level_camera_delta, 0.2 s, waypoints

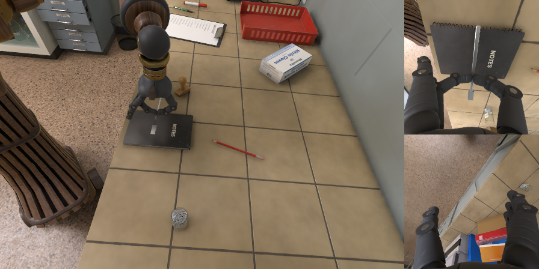R -344 262 9, 0 100 0, 79 0 61, 126, tips 0 -75 145, 23 74 147, 0 74 147, -23 74 147. L -101 545 465, -5 99 -9, 100 4 -6, 0, tips 0 12 129, 23 -84 143, 0 -6 131, -23 -79 145. Camera 636, 6 81 58, 100 -8 0

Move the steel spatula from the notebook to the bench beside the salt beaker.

R500500500 L502499500498499501500t500495497i500495497m500508495r500500500
